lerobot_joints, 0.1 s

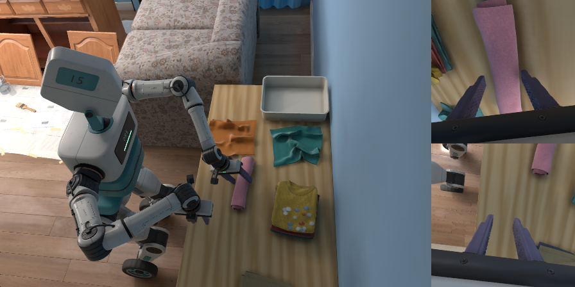R joints 125 51 -118 97 -63 83 -50, 467 -257 202, 0 14 -99, 100 0 0, 40. L joints 106 -2 -128 75 -89 60 -16, 584 21 41, 38 13 -92, -92 9 -37, 72. Torso joints 305. Base. Camera 756 -845 1493, -17 58 -79, 98 14 -11
{"right_j1.pos": 125.4, "right_j2.pos": 51.4, "right_j3.pos": -118.4, "right_j4.pos": 97.3, "right_j5.pos": -62.7, "right_j6.pos": 82.7, "right_j7.pos": -50.4, "right_grip.pos": 32, "left_j1.pos": 105.8, "left_j2.pos": -2.1, "left_j3.pos": -127.9, "left_j4.pos": 74.7, "left_j5.pos": -88.5, "left_j6.pos": 59.5, "left_j7.pos": -16.5, "left_grip.pos": 57, "t1.pos": 304.6, "forward.pos": 0.0, "left.pos": 0.0, "turn_left.pos": 0.0}

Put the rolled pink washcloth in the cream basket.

{"right_j1.pos": 125.4, "right_j2.pos": 51.4, "right_j3.pos": -118.4, "right_j4.pos": 97.3, "right_j5.pos": -62.8, "right_j6.pos": 82.6, "right_j7.pos": -50.3, "right_grip.pos": 32, "left_j1.pos": 103.2, "left_j2.pos": -1.3, "left_j3.pos": -126.3, "left_j4.pos": 73.7, "left_j5.pos": -91.4, "left_j6.pos": 60.3, "left_j7.pos": -16.4, "left_grip.pos": 57, "t1.pos": 305.5, "forward.pos": 0.1, "left.pos": 0.0, "turn_left.pos": 0.0}
